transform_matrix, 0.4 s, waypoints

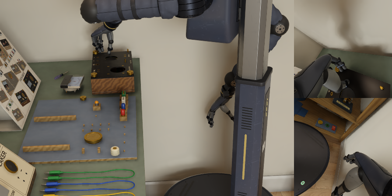R 70 -265 533, -33 -3 -94, 94 8 -33, 96, tips 15 -12 123, 21 106 124, 4 106 125, -13 107 122, -28 104 102. L 553 -50 912, 0 0 -100, -97 24 0, 31, tips 15 -24 124, 24 -70 126, 8 -70 125, -10 -40 66, -21 -39 60. Base. Camera -463 1712 1658, 38 -81 -44, -91 -41 -4
right matrix: -0.079 0.940 -0.333 0.070 0.997 0.075 -0.026 -0.265 0.001 -0.334 -0.943 0.533; gripper: 0.096; thumb: 0.015 -0.012 0.123; index: 0.021 0.106 0.124; middle: 0.004 0.106 0.125; ring: -0.013 0.107 0.122; little: -0.028 0.104 0.102
left matrix: -0.243 -0.970 0.002 0.553 -0.970 0.243 -0.003 -0.050 0.002 -0.003 -1.000 0.912; gripper: 0.031; thumb: 0.015 -0.024 0.124; index: 0.024 -0.070 0.126; middle: 0.008 -0.070 0.125; ring: -0.010 -0.040 0.066; little: -0.021 -0.039 0.060
base: 0.000 0.000 0.000

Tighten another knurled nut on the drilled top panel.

right matrix: -0.079 0.939 -0.333 0.070 0.997 0.075 -0.027 -0.265 0.000 -0.334 -0.942 0.533
left matrix: -0.235 -0.972 0.000 0.556 -0.972 0.235 0.002 -0.013 -0.002 0.000 -1.000 0.911; gripper: 0.030; middle: 0.006 -0.069 0.125; little: -0.022 -0.039 0.059
